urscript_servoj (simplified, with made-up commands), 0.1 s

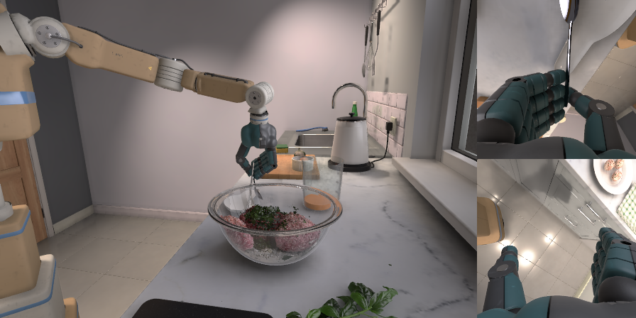R joints 38 27 85 45 -100 20, 651 -252 208, 30 31 -90, 95 -13 27, 156, tips 0 -96 181, 43 93 184, 14 93 184, -14 93 184, -43 93 184. L joints -3 73 56 66 -86 32, 227 810 79, -24 8 -97, -43 -90 3, 0, tips 0 25 180, 43 6 172, 14 6 172, -14 6 172, -43 7 172. Torso joints 680. Camera 1054 293 351, -86 46 -23, 48 88 -4
right: servoj([0.6678, 0.4726, 1.4772, 0.7806, -1.7394, 0.3483])
right: rq_move(0)
right: set_thumb([0.000, -0.096, 0.181])
right: set_index([0.043, 0.093, 0.184])
right: set_middle([0.014, 0.093, 0.184])
right: set_ring([-0.014, 0.093, 0.184])
right: set_little([-0.043, 0.093, 0.184])
left: servoj([-0.0554, 1.2687, 0.9727, 1.1433, -1.5059, 0.5537])
left: rq_move(255)
left: set_thumb([0.000, 0.025, 0.180])
left: set_index([0.043, 0.006, 0.172])
left: set_middle([0.014, 0.006, 0.172])
left: set_ring([-0.014, 0.006, 0.172])
left: set_little([-0.043, 0.007, 0.172])
set_torso([0.680])

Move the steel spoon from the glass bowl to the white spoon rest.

right: servoj([0.6684, 0.4723, 1.4750, 0.7796, -1.7385, 0.3472])
left: servoj([-0.1131, 1.3070, 0.9785, 1.2753, -1.4395, 0.5260])
left: set_thumb([0.000, 0.013, 0.176])
left: set_index([0.043, 0.012, 0.168])
left: set_middle([0.014, 0.012, 0.168])
left: set_ring([-0.014, 0.012, 0.168])
left: set_little([-0.043, 0.012, 0.168])
